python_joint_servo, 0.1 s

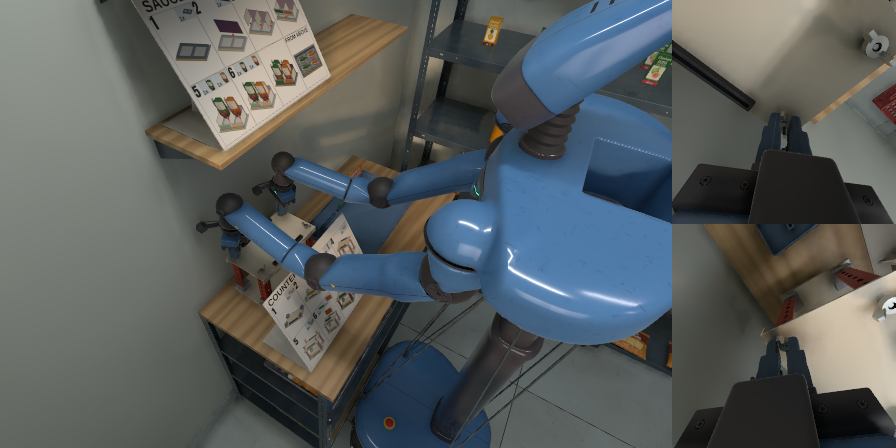R joints -17 51 53 -3 -96 128, 707 -36 1034, 14 0 -99, -92 36 -13, 12. L joints -2 47 61 0 -100 -149, 715 196 1032, 14 0 -99, -48 88 -7, 12. Torso joints 750. Base. Camera 53 691 1984, 35 -59 -73, -85 -53 2
right.servo_j([-0.295, 0.890, 0.926, -0.046, -1.680, 2.226])
right.gripper.move(0.012)
left.servo_j([-0.031, 0.819, 1.059, -0.001, -1.740, -2.607])
left.gripper.move(0.012)
torso.move(0.750)
base.move(0.000, 0.000, 0.000)

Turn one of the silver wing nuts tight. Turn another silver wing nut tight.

right.servo_j([-0.296, 0.890, 0.943, -0.048, -1.697, 2.050])
right.gripper.move(0.023)
left.servo_j([-0.034, 0.825, 1.066, -0.008, -1.753, -2.431])
left.gripper.move(0.023)
